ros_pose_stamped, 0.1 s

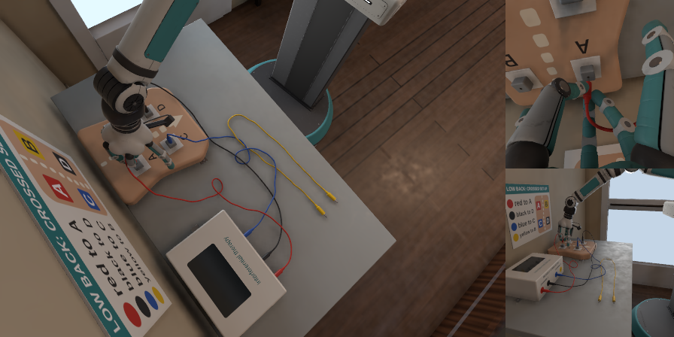R 820 -63 110, 30 -1 -96, 92 28 28, 6, tips 0 -16 148, 96 -31 142, 7 6 148, -6 7 149, -95 -31 142. Base. Camera 835 265 804, -29 -10 -95, -64 76 11
pose: {position: {x: 0.8200, y: -0.0626, z: 0.1104}, orientation: {x: 0.593, y: 0.791, z: 0.087, w: 0.122}}
gripper: {position: 0.0065}
thumb: {thumb_x: 0.0000, thumb_y: -0.0156, thumb_z: 0.1476}
index: {index_x: 0.0959, index_y: -0.0307, index_z: 0.1416}
middle: {middle_x: 0.0065, middle_y: 0.0057, middle_z: 0.1480}
ring: {ring_x: -0.0065, ring_y: 0.0069, ring_z: 0.1492}
little: {little_x: -0.0954, little_y: -0.0310, little_z: 0.1417}
base: {forward: 0.0000, left: 0.0000, turn_left: 0.000}

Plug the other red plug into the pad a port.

pose: {position: {x: 0.8200, y: -0.0622, z: 0.1072}, orientation: {x: 0.593, y: 0.791, z: 0.087, w: 0.121}}
gripper: {position: 0.0000}
thumb: {thumb_x: 0.0000, thumb_y: -0.0091, thumb_z: 0.1443}
index: {index_x: 0.0956, index_y: -0.0309, index_z: 0.1422}
middle: {middle_x: 0.0012, middle_y: 0.0009, middle_z: 0.1444}
ring: {ring_x: -0.0006, ring_y: 0.0002, ring_z: 0.1448}
little: {little_x: -0.0949, little_y: -0.0308, little_z: 0.1420}
base: {forward: 0.0000, left: -0.0002, turn_left: 0.000}
